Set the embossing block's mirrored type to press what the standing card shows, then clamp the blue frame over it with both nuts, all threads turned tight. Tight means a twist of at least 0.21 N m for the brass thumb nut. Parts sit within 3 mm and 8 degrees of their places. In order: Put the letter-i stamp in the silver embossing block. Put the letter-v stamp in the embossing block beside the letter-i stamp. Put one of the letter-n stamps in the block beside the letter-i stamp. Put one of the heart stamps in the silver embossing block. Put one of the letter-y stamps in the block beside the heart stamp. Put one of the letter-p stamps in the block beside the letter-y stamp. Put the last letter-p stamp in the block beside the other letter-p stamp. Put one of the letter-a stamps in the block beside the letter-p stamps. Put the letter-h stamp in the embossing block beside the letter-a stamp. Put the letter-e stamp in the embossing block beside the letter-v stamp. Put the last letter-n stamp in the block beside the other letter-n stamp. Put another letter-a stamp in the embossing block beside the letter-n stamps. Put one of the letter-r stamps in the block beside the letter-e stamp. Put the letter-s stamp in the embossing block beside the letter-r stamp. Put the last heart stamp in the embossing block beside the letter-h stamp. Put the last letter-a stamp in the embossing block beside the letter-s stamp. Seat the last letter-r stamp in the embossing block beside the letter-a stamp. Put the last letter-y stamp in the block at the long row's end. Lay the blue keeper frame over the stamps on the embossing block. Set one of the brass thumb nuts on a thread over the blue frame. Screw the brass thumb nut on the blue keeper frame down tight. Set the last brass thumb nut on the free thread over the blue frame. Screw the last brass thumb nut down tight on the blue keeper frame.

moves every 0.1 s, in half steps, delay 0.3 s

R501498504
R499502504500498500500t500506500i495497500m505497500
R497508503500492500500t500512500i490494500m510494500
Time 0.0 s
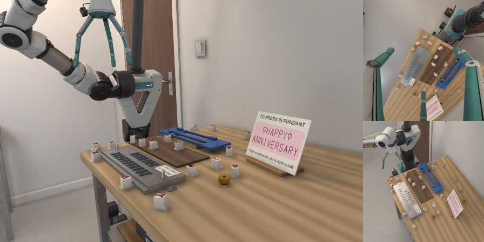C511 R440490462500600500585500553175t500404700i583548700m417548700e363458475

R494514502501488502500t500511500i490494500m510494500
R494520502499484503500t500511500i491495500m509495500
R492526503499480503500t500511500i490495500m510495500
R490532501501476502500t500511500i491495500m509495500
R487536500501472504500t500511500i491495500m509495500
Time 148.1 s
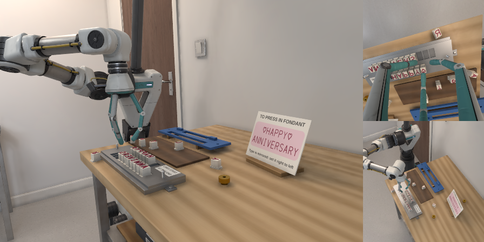C511 R454549448501600499504501600039t500474700i523513699m478513699e365479462

R518498593501404502500
R515498584501412502500
R513500572503424501500
R509506556502440499500
R508512540502458499500e505504496
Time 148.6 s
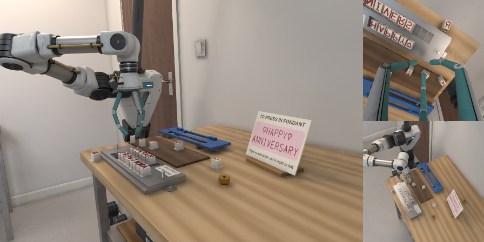C511 R458549467500600499440501580039t500474700i523513699m478513699e368477461

R504512524500476500500
hold
R502502506
hold
hold
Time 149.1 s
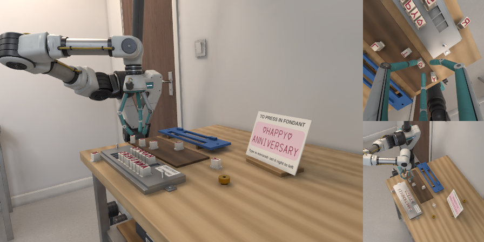C511 R459551476500600500415500552039t500474700i523513699m478513699e372477460

hold
R501510502
R500520500
R500530500502502499500
R500530500
R501526502
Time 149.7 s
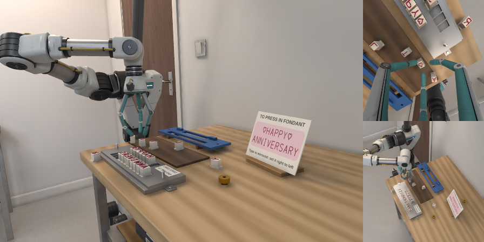C511 R459553476500600500414500552039t500474700i523513699m478513699e372478460

R501520504
hold
hold
hold
hold
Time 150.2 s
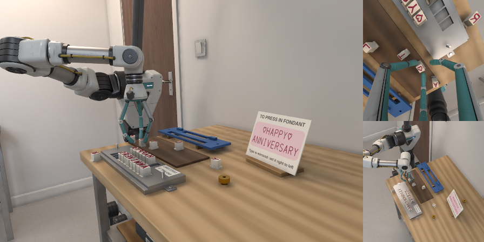C511 R459559476500600501415500553039t500474700i523513699m478513699e372480458

Rt500505500i496498500m504498500
hold
Rt500505500i496498500
Rt500502500i499499500
Rt500509497i490494497m510494497
Rt500501500i499499500m501500500
R501490502t500504499i497498499m504497499
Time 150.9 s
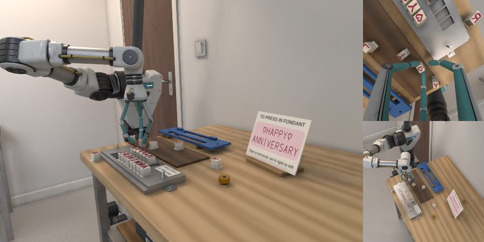C511 R459559476500600501415500553029t500480700i518511699m481511699e372480458

R501474502t500510497i492495497m510491496
R504454494498492501500t500513496i486492495m515489494
R510438481499482503500t500509498i493496498m511490496
R519438457502464506500t500507499i501501501m507490498e516484498
R528450429505444507500t500504499i504503502m503491498e531492491
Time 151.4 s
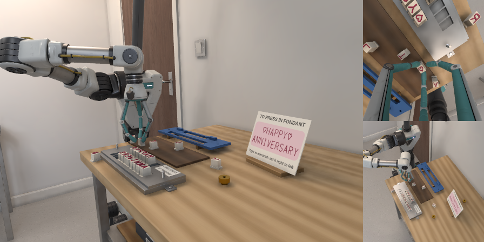C511 R459558476500600501415500553020t500483699i511506697m484511699e372480459

R536470405507426508500t500503499i505504502m501492499e547502483
R541486392510416509500t500502500i505503502m501494499e560510477
R544496389512410509500t500502500i504502501m502496499e570514475
R544498389512408509500t500502500i503501501m502498500e577516477
R544498389513408506500t500502499i503501500m501498499e577518479
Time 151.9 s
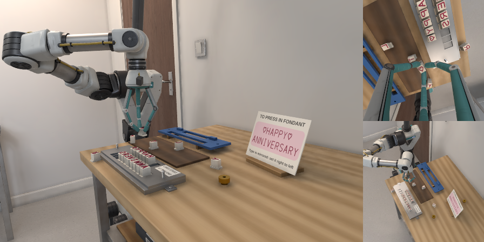C511 R464546462495600503402495517020t500483699i511507698m483510699e381477457

R544496389514410504500t500501499m501499499e585514483
R541500388517410505500i502501500
R542500390517412505500t500501500i501501501
R540508401516418503500t500504499i496498499m506495498
R533522414515430501500t500508498i491495498m510493497
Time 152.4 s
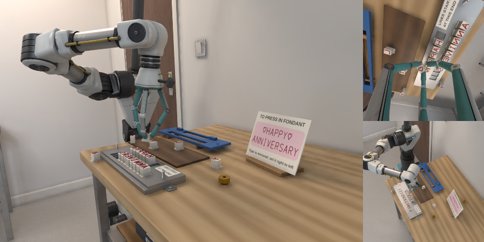C511 R474546437486599508414492449025t500482699i515509698m482510699e400480452

R525534438511448500500t500507498i494496498m508494497
R513542466506470500500t500505499i499499500m505495499
R506536487502486499500t500503499i503502501m502494499
R501524497t500502499i504503501m501495499
Rt500501500i504502501m501496499
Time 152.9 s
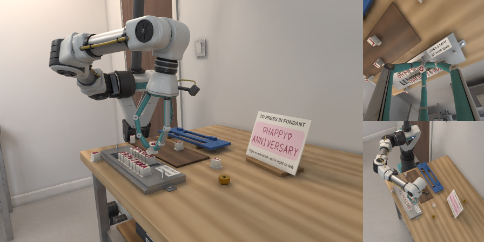C511 R480550418479597511451499413018t500483699i509505697m485511699e416485452

R499502504497500499500i503502501m501497499
Rt500501500i503501501m501498500
hold
hold
R499500504500498500500t500501500m501499500
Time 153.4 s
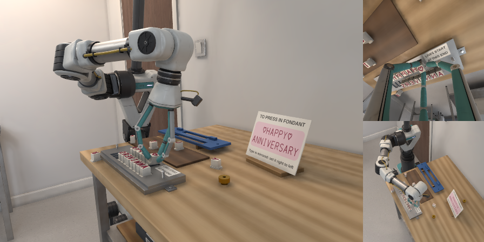C511 R481555416478597511456500410023t500482700i514508698m483510699e418487451

R498502507
R498506507499498498500i501501500
R499506504
R503504503
R507502502
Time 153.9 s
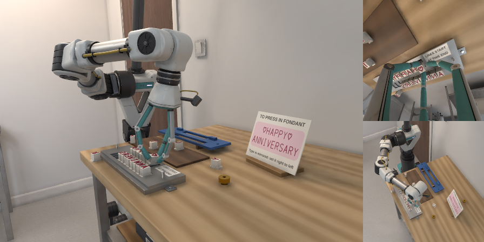C511 R481556416479597510457500410025t500482700i515508699m482511700e417487451

R506500504495500491500
R498500507489500481500
R487500511485500469500
R481500513483500464500
R484502510488500472500
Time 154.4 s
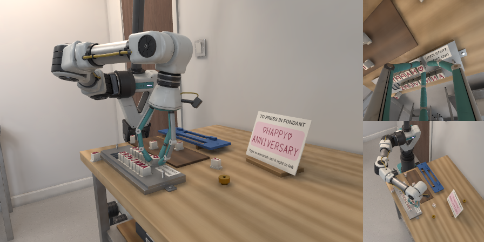C511 R482557416482598509457500410026t500482700i516509699m482511700e412488450

hold
hold
hold
hold
hold
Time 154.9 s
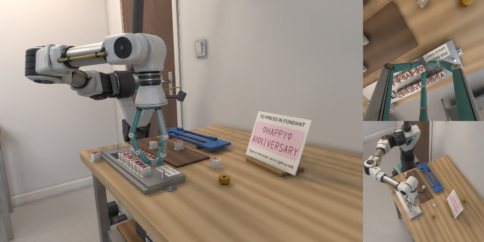C511 R480558417501600500457500410025t500482700i516509699m482511700e396489450

Rt500501500m500499500
Rt500499500m499500500
Rt500498500i501501500m499501500
Rt500497500i502501500m498501500
Rt500497500i503502500m497501500
R501496504498500501500t500496500i503502500
Rm499500500
R499494504t500498500i502501501m499500500
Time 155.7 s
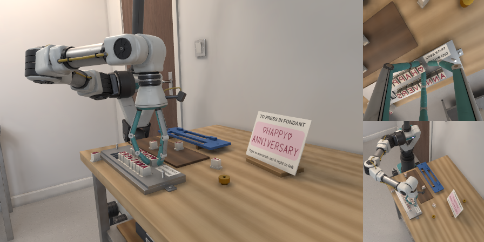C511 R480558417501600500457500410029t500480700i517510699m481512700e396490450

R499478504t500498500i502501501m499501500
R497462510i502501500e499482504
R489446529
R479444554
R464456585
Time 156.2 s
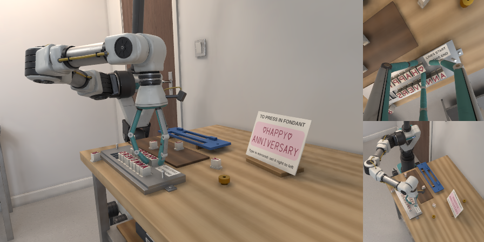C511 R480557417501600499457500410037t500475700i521512700m478512700e396489450

R454472610501498502500
R446486625
R445492632503498501500e430498518
R443498634503498501500
R443498634503498501500
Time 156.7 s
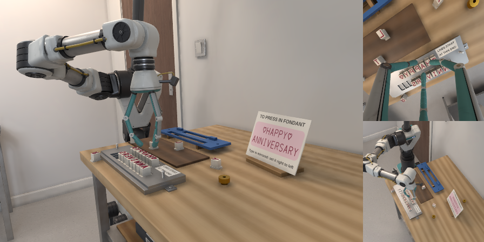C511 R473548433501600499458499409039t500474700i522513699m478513700e385484453

R443498634
R443498634503498501500e447504519
R445498632503496501500e453502518
R447498627e460498518
R453502614e469500515
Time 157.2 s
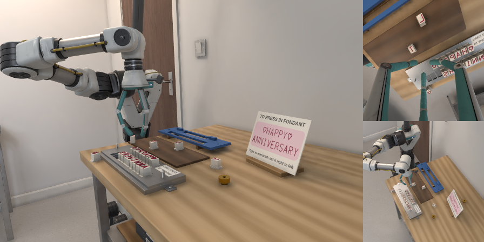C511 R460547462501600499459499409039t500474700i522513699m478513700e371484458

R462506596e475504509
R472514571e482510504
R482520546e488512502
R492518524e490510501
R498510511
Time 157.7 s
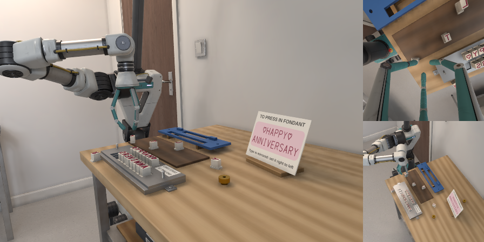C511 R450548486500600499461499408039t500474700i522513699m478513700e366483460

R499504504
hold
hold
hold
hold
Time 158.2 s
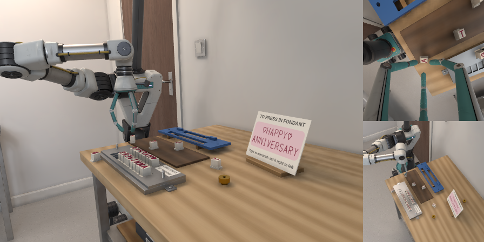C511 R447551492500600500461500408039t500474700i522513699m478513700e365484461

R501508502500498500500
R501520502
R501528502
R501530502
R503526501
R501520502
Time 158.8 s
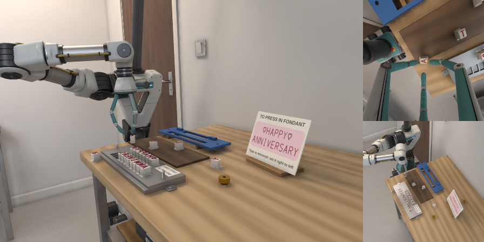C511 R447554491500600500461500408039t500474700i522513699m478513700e365485460

R501510502
hold
hold
hold
Rt500506499i496498500m505496499
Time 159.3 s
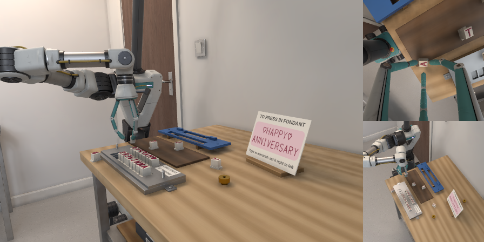C511 R447559491500600500461500408039t500474700i522513699m478513700e365487459

hold
Rt500505500i496498500
Rt500502500i496498499m504498499
Rt500511497i486492496m514492496
Rt500502500i499499500m501500500
Rt500506498i495494498m504498499
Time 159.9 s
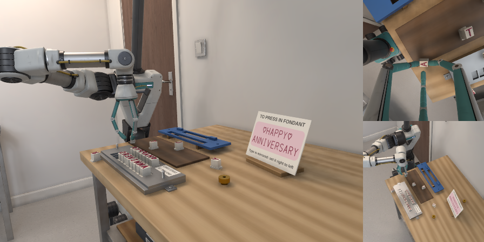C511 R447559491500600500461500408027t500481699i518511699m483509699e365487459

Rt500509497i492490496m505498498
R501490502t500506498i494493497m504498498
R501474502t500502500i497494499m498501501
R501454491500506500500t500501500i499495499m494503502
R501438474499518496500t500501500i500496500m494503502
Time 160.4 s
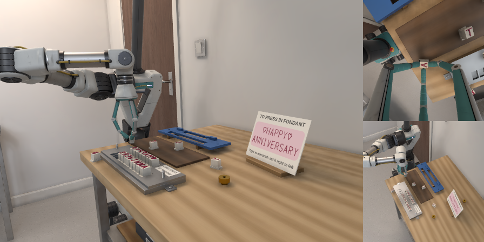C511 R447559491500600500461500408016t500484698i515511699m493504696e365487459

R500440445497538492500t500501500i500497500e458496525
R499454413495560487500i500498500m497502501e445508530
R499472388497574484500t500501500e438520530
R497488376498584482500t500500499i500499500m498501501
R497496372499586479500
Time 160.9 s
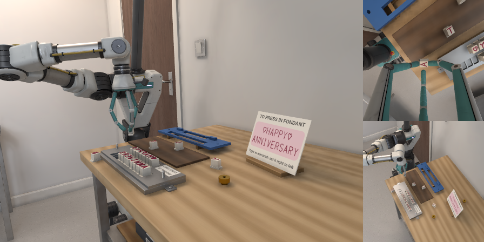C511 R448548482504600499443501418023t500481699i517510700m486508698e359486463

R497500372501586478500t500501500m498501500
R499506382501578478500t500504500i495497498m504498499
R498518397502568482500t500508498i489494496m509495497
R499530424502552487500i490494496
R499540456501532491500t500506499i494494498m503498499
